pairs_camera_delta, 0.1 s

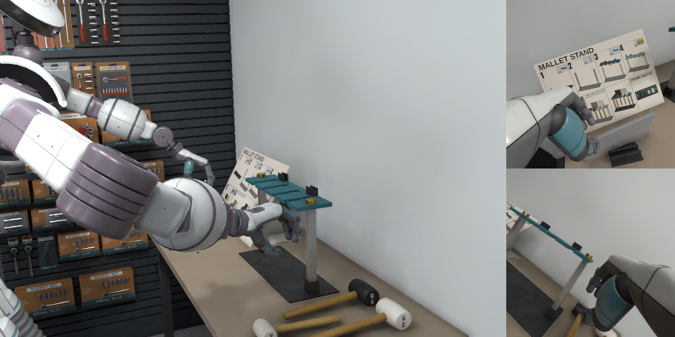R 77 191 1379, 49 71 51, 64 -68 34, 34, tips 21 31 153, 30 85 155, 6 85 154. L -209 80 2130, 14 99 -3, -92 12 -38, 28, tips 22 -34 153, 30 -82 155, 6 -83 154. Base. Camera 693, -4 -98 -22

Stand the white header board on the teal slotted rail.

R: position x=+0 y=+0 z=+0 thumb thumb_x=+0 thumb_y=+0 thumb_z=+0 index index_x=+0 index_y=+0 index_z=+0 middle middle_x=+0 middle_y=+0 middle_z=+0 | L: position x=+0 y=+3 z=+1 grip=+1 thumb thumb_x=+0 thumb_y=+1 thumb_z=+0 index index_x=+0 index_y=+0 index_z=+0 middle middle_x=+0 middle_y=+0 middle_z=+0 | base forward=+0 left=+0 turn_left=+0.0
